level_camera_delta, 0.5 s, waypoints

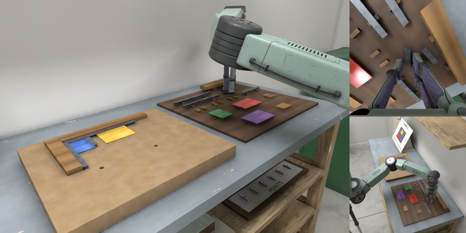R 201 274 931, 0 100 2, -4 -2 100, 20. Base. Camera 313, -1 39 92, 100 3 0

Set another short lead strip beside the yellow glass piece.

R500511501499500500500 B500500500
